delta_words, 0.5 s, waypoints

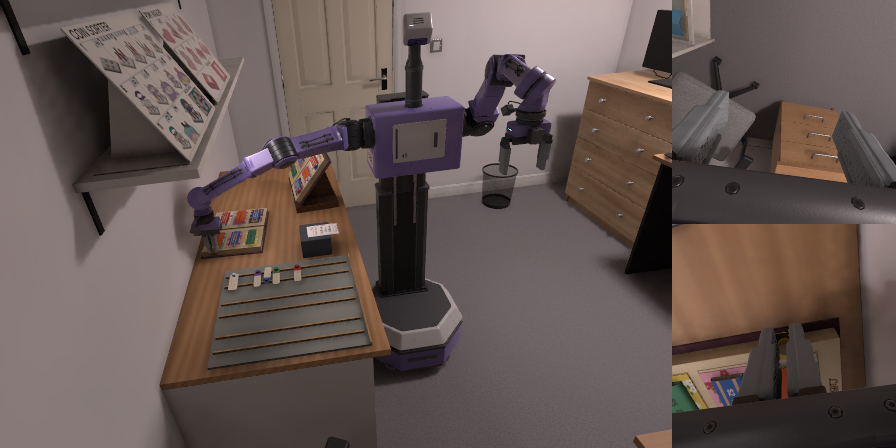R -527 839 1309, 0 100 0, -100 0 -5, 12. L 461 473 1042, 0 100 0, 99 0 13, 94. Base. Camera 884, -4 51 86, 100 8 0

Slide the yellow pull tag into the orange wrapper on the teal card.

R left 1 up 1 away 13 tipaway 1 ccw 1 close 3 L away 1 B500500500
